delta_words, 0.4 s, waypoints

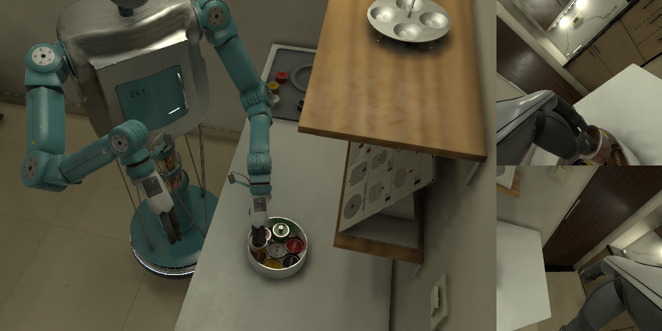R -212 927 584, 0 100 0, 47 0 -88, 96, tips 15 -12 123, 21 106 124, 4 106 125. L 7 1199 689, 1 98 -22, -6 22 97, 7, tips 15 -35 124, 22 -57 125, 3 -57 125. Base. Camera 1319, -1 78 63, 100 2 0

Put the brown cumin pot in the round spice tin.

R right 0 L left 1 down 19 away 1 tipaway 0 close 7t501488496i499509497m500503499 B500500500
